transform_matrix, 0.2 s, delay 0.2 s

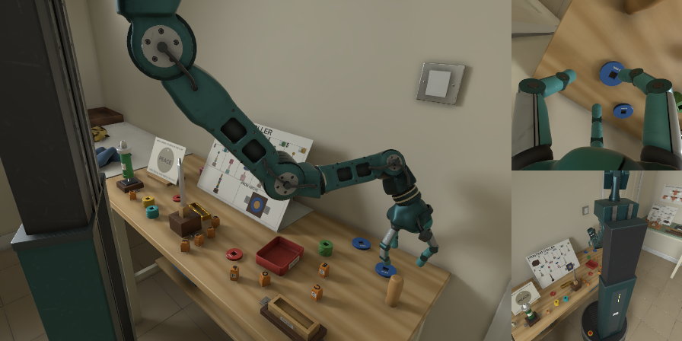R 608 -104 832, 2 -2 -100, -60 80 -2, 74, tips 0 -45 153, 39 23 153, -39 23 153. Base. Camera 44 -594 1351, 30 86 -41, 95 -32 2
matrix: -0.797 -0.603 0.016 0.608 -0.604 0.797 -0.019 -0.104 -0.001 -0.025 -1.000 0.832; gripper: 0.074; thumb: 0.000 -0.045 0.153; index: 0.039 0.023 0.153; middle: -0.039 0.023 0.153
base: 0.000 0.000 0.000

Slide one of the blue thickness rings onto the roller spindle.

matrix: -0.849 -0.528 0.015 0.589 -0.529 0.849 -0.020 -0.112 -0.002 -0.025 -1.000 0.822; index: 0.039 0.022 0.153; middle: -0.039 0.023 0.152
